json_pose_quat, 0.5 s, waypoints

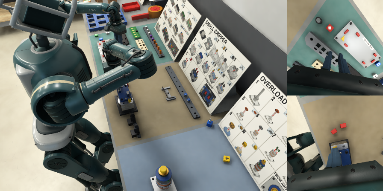R 274 109 96, 0 2 -100, 100 0 0, 0. L 349 448 109, 0 0 -100, -52 86 0, 20. Base. Camera 200 -889 938, 14 71 -69, 96 -26 -7
{"right": {"position": [0.274, 0.109, 0.096], "rotation": [0.006, -0.708, -0.707, -0.006], "gripper": 0.000}, "left": {"position": [0.349, 0.448, 0.109], "rotation": [0.001, -0.269, 0.963, 0.000], "gripper": 0.020}, "base": [0.000, 0.000, 0.000]}

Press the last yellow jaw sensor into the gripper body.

{"right": {"position": [0.280, 0.105, 0.106], "rotation": [0.001, -0.708, -0.706, 0.000]}, "left": {"position": [0.350, 0.448, 0.109]}}
